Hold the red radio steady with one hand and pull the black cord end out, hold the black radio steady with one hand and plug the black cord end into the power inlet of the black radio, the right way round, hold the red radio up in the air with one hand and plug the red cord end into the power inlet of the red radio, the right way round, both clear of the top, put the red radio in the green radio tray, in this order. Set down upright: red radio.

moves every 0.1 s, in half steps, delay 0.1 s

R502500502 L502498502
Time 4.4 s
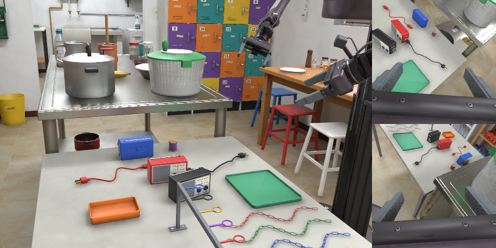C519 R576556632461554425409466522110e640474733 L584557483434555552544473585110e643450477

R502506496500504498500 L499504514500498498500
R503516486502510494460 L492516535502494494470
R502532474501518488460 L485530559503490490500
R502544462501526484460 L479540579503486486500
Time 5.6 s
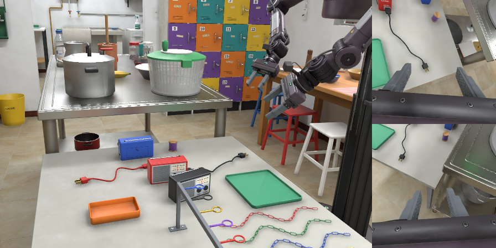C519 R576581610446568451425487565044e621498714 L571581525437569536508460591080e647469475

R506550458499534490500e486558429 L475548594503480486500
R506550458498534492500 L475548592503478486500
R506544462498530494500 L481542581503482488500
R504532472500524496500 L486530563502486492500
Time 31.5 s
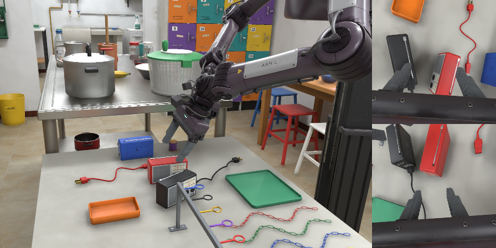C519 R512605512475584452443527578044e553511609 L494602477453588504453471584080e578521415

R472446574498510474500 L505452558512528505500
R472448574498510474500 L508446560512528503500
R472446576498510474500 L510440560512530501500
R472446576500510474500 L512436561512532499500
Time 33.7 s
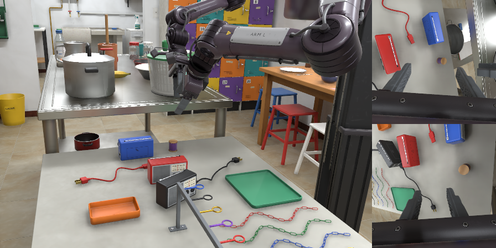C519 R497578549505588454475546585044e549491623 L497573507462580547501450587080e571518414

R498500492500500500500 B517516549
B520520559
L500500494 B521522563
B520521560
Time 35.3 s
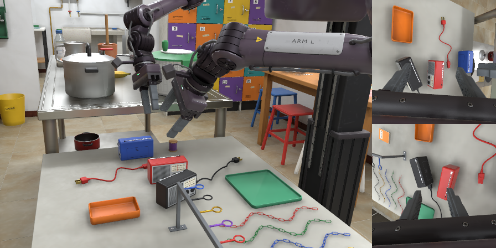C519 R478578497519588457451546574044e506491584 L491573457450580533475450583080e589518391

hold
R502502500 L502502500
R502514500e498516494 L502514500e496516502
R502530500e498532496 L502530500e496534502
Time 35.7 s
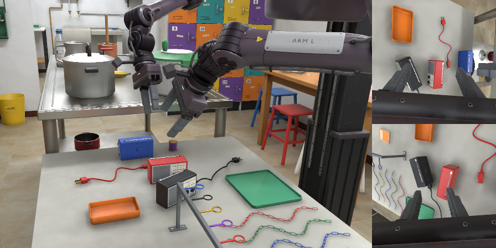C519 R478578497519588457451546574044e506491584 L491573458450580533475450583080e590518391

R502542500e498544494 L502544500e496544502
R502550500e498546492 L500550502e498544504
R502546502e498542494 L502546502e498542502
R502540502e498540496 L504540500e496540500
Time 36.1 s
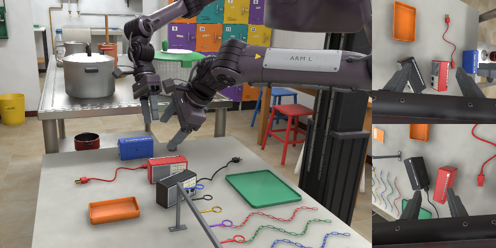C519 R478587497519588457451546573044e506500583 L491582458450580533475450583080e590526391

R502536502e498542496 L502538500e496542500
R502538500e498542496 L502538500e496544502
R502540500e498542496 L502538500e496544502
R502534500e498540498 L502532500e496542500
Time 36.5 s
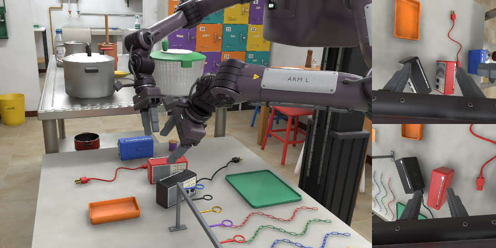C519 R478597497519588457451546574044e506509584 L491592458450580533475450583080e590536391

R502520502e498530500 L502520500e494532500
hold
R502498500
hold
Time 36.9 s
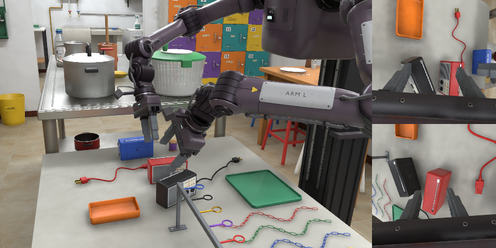C519 R478602497519588457451546574044e506515584 L491596458450580533475450583080e590542391

hold
hold
R500506506506500500500 L499504514496500498500
R497514512512498499500 L498510528490500495500
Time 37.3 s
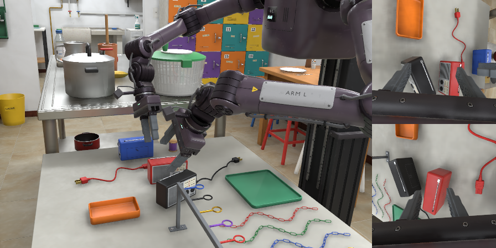C519 R478602497519589458451546574044e506515584 L491597458450580533475450583080e590542391

R491522519520498499500 L497516544483500491500
R488528527528498498500 L495522556477500489500
R488532529532496498500 L494524564473500488500
R486532529532496500500 L496524566473500486500
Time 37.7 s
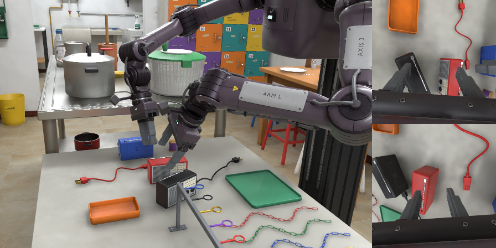C519 R476606501521593471450536579044e502514577 L490600467455586523472462588080e580547399

R488532529532496500500 L496522566475500485500
R488530529532498498500e484496425 L496522564475500485500
R490530529532498500500e483490419 L496522564475500485500
R488528529532496500500e491490414 L496520562477500487500
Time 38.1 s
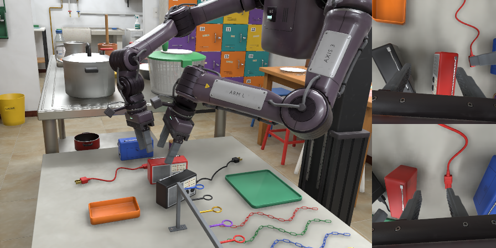C519 R472615508523597497448514584044e498514563 L488606483466594503469486594080e566553419

R489520523524498501500e496496426 L499514548481500489500
R493512512516498501500e503502448 L500508530488500493500
R500504506e502504472 L503504514494500496500
R504500502e499498486
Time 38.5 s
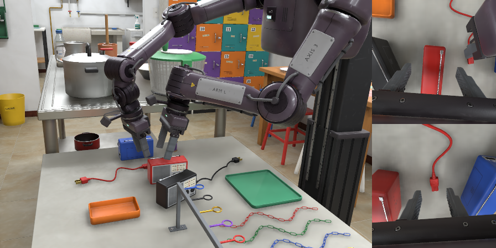C519 R470619512523597513447501584044e497513549 L487610492474596491469500595080e558553436

Re499500490
hold
hold
hold
L502498500
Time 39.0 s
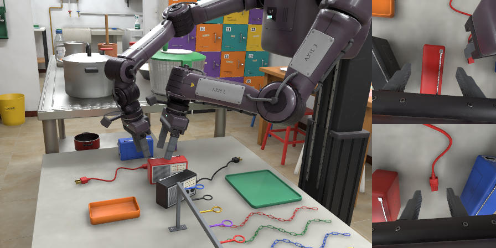C519 R470619512522597514446501584044e497512548 L487610492474596491469500595080e558553437

hold
L502498498
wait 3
R504508502 L500512498
R506522502 L498528496
R508536502502502502500e506514472 L494546494
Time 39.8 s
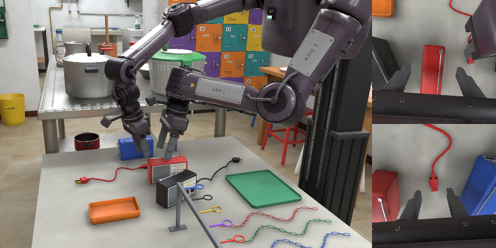C519 R470620513522597513446501584044e497513548 L487611492474596491469500595080e557553436

R506544502 L492556494502502500500
R504538502 L490556493
R506530504 L492548492
R506518504 L496532496
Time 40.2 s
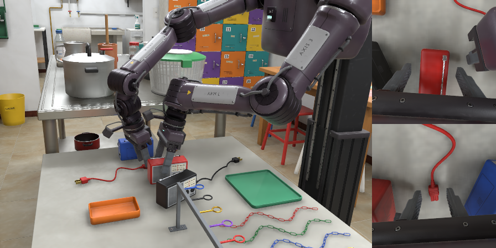C519 R471629513522597514447500585044e499517543 L485622491474596492470500595080e552549432

R506508502 L498518498
R506502500 L500508500
R504500500
L502498500
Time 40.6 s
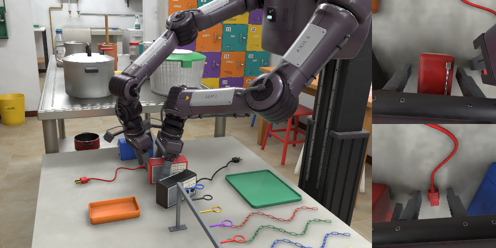C519 R471632514522597514447499585044e500519542 L484628491474596492470500595080e551548432

hold
R504500500500500500460 L502498500500500500460
R504500500500500500460 L502498500500500500460
R504500500500500500460 L502498500500500500460
hold
R502500502500500500467 L502498500500500500460
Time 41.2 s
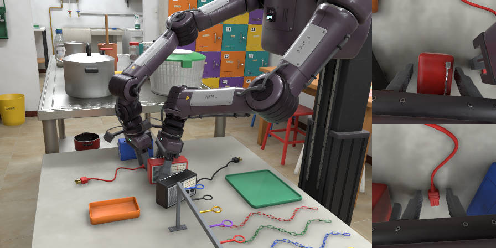C519 R471632513522597514447500585033e500519542 L484628491474596492470500595066e551548432

L502500500500500500460
L502500500500500502490
L502500500500500502490
L502500500500500500490
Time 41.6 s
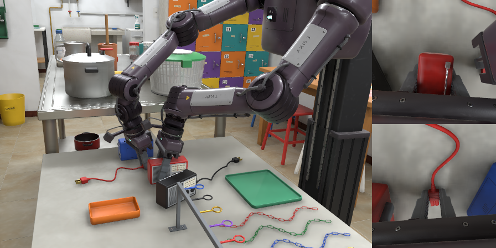C519 R471632513522596514447500585018e500519542 L484628491474596492470500595045e551548432

hold
hold
hold
R502486502 L502486500
R500470502 L504470500
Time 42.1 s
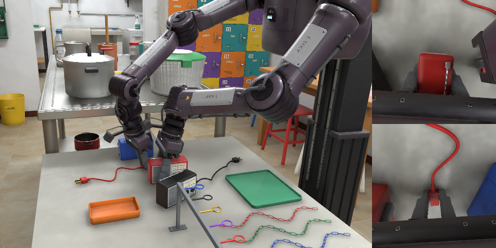C519 R471632513522596514447500585018e500519542 L484628491474596492470500595045e551548432

R498454498496504502500 L500454496496500506500
R498448498492510504500 L494446492491498511500
R496452498484518505500 L481450487485498519500
R494460498478522505500 L469460480481498525500
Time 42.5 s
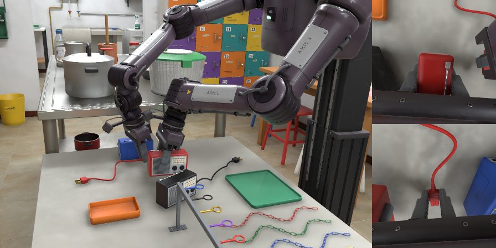C519 R470625513521597512449501586018e497513551 L483621490471595490470501595045e552549431

R492464496474524506500 L464464474478498527500
R490464497472526508500 L465464476478496527500
R492464496472528506500 L469466478482494527500
R494464496474528504500 L473470480486494527500
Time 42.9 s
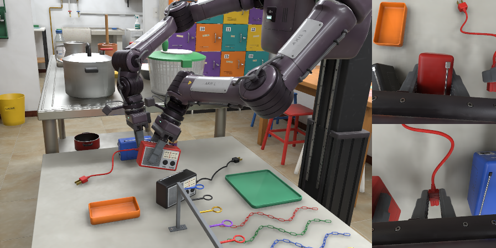C519 R468615513516598489466516593018e498510570 L475611485452584473466510594045e545543428

R494466496474526504500 L477472481491492525500
R494468496476526503500 L481474483497488522500
R494470498480528501500 L483478487501486520500
R494474500482530501500 L487482489507484518500
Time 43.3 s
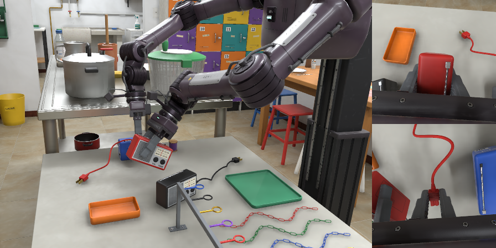C519 R466608512508594468485533593018e504509585 L469605481440571464458510590045e540537426

R494476500484530503500 L492486492513482517500
R496478500488532503500 L494490494517480517500
R496482500492534504500 L496490496523478515500
R496486502494534504500 L498492496527478514500
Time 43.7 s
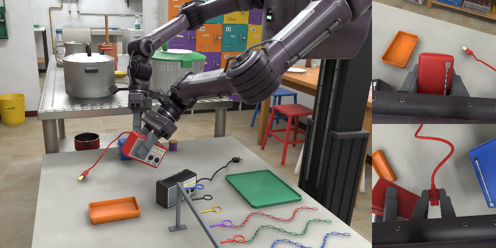C519 R464603512498590456507544590018e510510595 L466603480436566461445496584045e538536426

R496490502494534504500 L500494498527478514500
R496492502496536504500 L500494498525478513500
R496492504496538504500 L500492498525478513500
R496494504496536504500e511500511 L500494498527478512500
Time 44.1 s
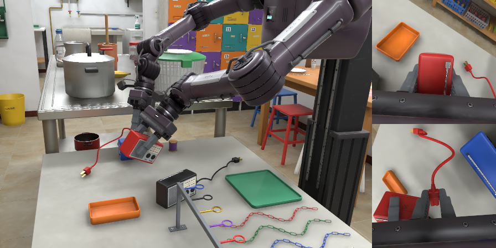C519 R462601513483588455529548583018e515510600 L465602479435567463433474570045e540536424

R496492504494536504500 L500494498527476512500
R496492502494536504500 L500494498527476514500
R498492504492536506500 L498492498527478514500
R496492504490536507500 L498492498527478512500
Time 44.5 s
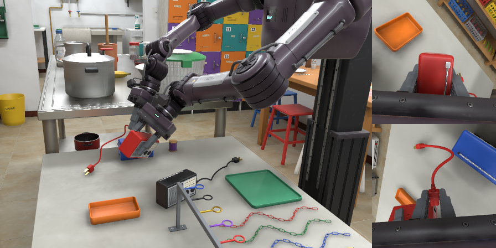C519 R461600514468585459549552570018e518511603 L465601479435568465426454549045e541537422

R496492504490536507500 L500494498527476510500
R496492504490536507500 L500494498527476512500
R498490504488536507500 L500494498527476512500
R498490504486534507500 L500494498527478512500
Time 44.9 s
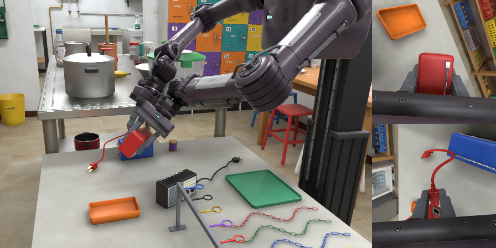C519 R460598515453581464564559550018e522512606 L464600479435568467424440525045e543538421

R498492504484532509500 L500492498527478512500
R498492502484532509500 L500492498525478511500
R498492498486528507500 L500494498521480509500
R500492492488522507500 L500496498514486507500
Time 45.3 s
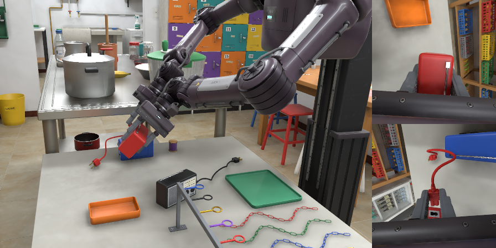C519 R459597516440574469570567525018e525515607 L463599479434569470428431499045e544539420

R503496484492514504500 L500498498508494504500
R505498476496508502500e487512483 L502498498
R505500476
R503498480
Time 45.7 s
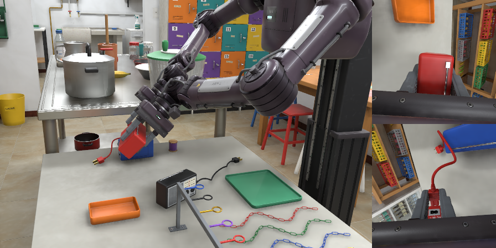C519 R459596513435570472570570512018e524518605 L463599479434569470430429489045e545540420

hold
hold
R502498498
hold
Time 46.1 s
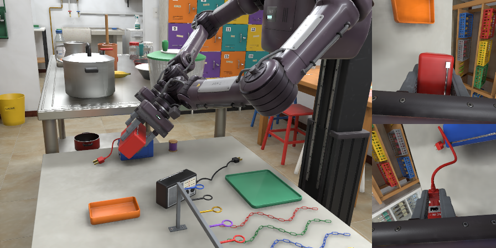C519 R459596511434570472570570512018e523519603 L463599479434569470430429489045e545540420

hold
R504498496
R504498492
R503496488498502502500
R501496486
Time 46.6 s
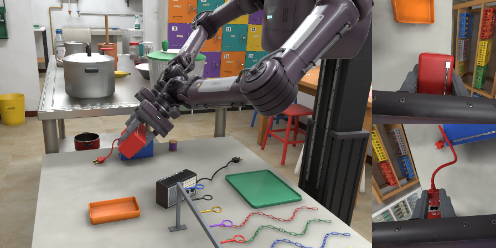C519 R459596510434570472570570512018e523519603 L463599479434569470430429489045e545540420

R503498486500500500500
R503498488
R503498490
R502498492 L502496502
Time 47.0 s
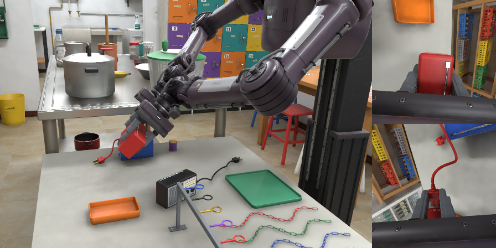C519 R459596507434570472570571511018e522520601 L463599479434569470430429489045e545540420

R504498494
R504498496
hold
R504498496
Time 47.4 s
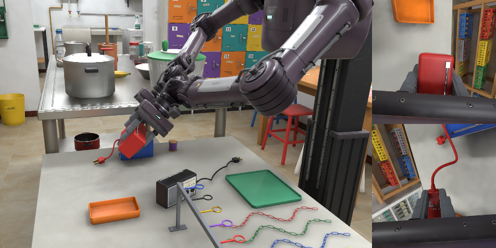C519 R459596507434570472570571511018e521521600 L463598479434569470430429489045e545540420

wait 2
R504498494498498500500
R505498490 L502498504502502500500
R505498486498498500500 L502498508
R507498482 L503496510502502502500
R507496480496496500500 L503494512504504502500
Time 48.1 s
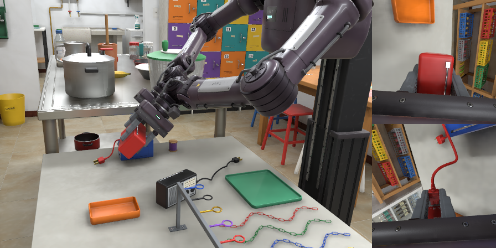C519 R459596506434570472570571511018e521521600 L463599479435570470430430489045e545540420

R507496478 L503494514
R509498475496496498500 L503494518504506502500
R508496473494494498500 L501494522
R508496471
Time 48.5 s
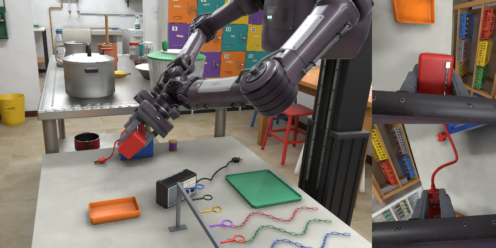C519 R459596505434570472570571511018e521522599 L463599478434569470430429489045e545540420

R510496469 L504492526506508502500
hold
hold
hold
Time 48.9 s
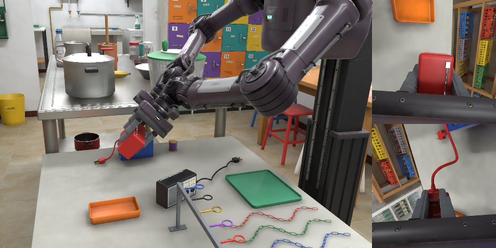C519 R458597504434570471570571511018e520522598 L462599479434570471430429489045e545540420

R509494481 L505492520504504502500
R509494485496496500500 L505492516
R508494492498500500500 L504494508502502500500
R506496498500500500500 L506494500500500500500
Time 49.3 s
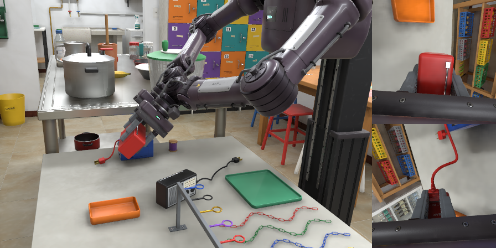C519 R459596504434569471570571511018e521522599 L463599479434570471430429489045e545540420

R504496502502502500500 L506496496498496500500
R502496506 L504498494
L502498492
hold
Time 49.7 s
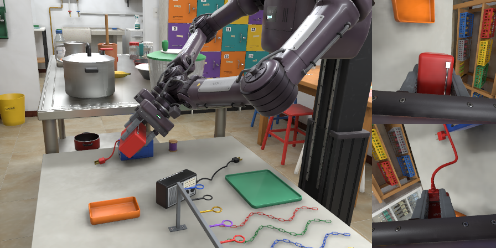C519 R459596504434570472570571511018e521522599 L463598479435570471430430489045e545540420

L503500490
hold
hold
L502500494
R502500504
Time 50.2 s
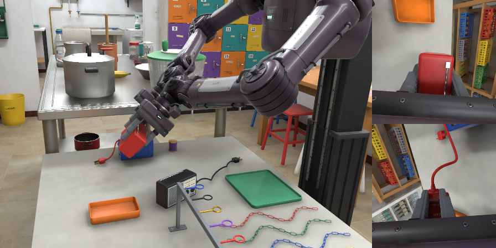C519 R459596504434570472570571511018e521522599 L463598479435570471430430489045e545540419

R502500500 L502500496
R502498500500500500526
R502498500 L502498498500500500500
hold
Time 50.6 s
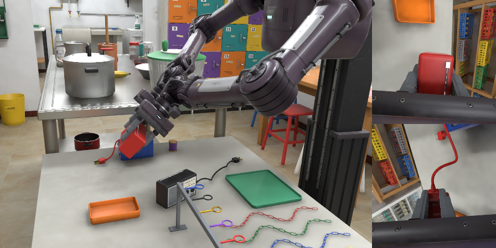C519 R459596504434570472570571511018e521522599 L463598479435570470430430489045e545540420

R504498500
hold
hold
R504496500
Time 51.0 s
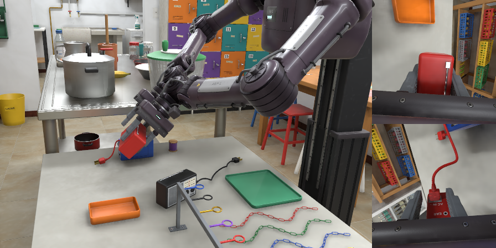C519 R459596504434570472570571511044e521522599 L463599479435570470430430489045e545540420

R514488503
R525476509 L502496498
R537462514 L504494492500502500500
R545452515500500502536 L507492484500506498500
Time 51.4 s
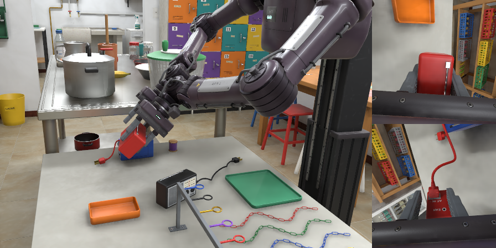C519 R461593505434570472570571511044e522521601 L463599479435570470430430489045e545540420

R539456512 L514486463502514496500
R527466508e505480514 L519482445500524492500
R512476501 L526480438497530488500
R502482498 L537482446495530486500
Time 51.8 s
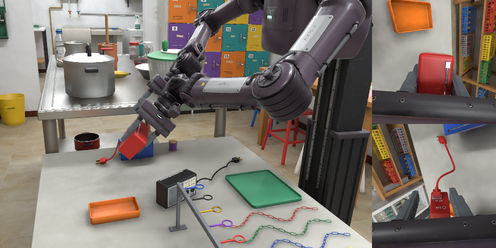C519 R469585508434569472570571511054e525516606 L465597473435572475427432495045e551541410

R500488498 L546486461493530484500e572522470
R500492500 L555492477491528484500e567526486
L566500496489526483500e556526501
R502498502 L575504512487526481500
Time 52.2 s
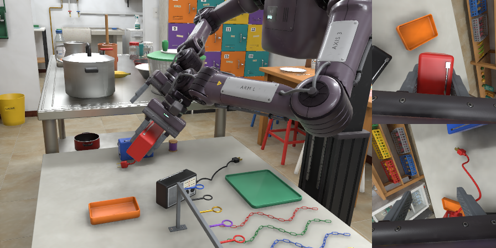C519 R469582508434569472570571511080e525515607 L475593462440579488421442518045e567545402

L584510527485524479500
L588516539485522479500
L574514538489518481500
L554508527491512486500
